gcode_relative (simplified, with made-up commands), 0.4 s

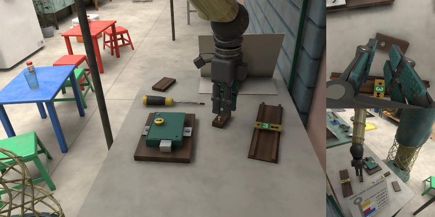R 840 -47 866, -2 0 -100, 62 78 -1, 24. Camera 638 -699 1276, 4 85 -52, 99 -10 -8

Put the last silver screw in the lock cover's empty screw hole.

G91 G1 X0.9 Y0.5 Z-1.9
